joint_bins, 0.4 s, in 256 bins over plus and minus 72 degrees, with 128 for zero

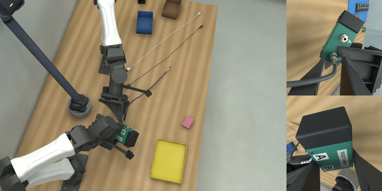R joints 44 -47 141 52 71 -116, 212 -127 953, 15 61 -78, -19 -75 -63, 60. L joints 67 -15 135 8 74 -117, 210 -73 973, 4 -81 -59, -22 -58 78, 32. Camera 351 -604 2168, -6 48 -88, 98 20 4

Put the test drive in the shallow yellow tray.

128 128 128 128 128 128 169 128 128 128 127 128 126 33
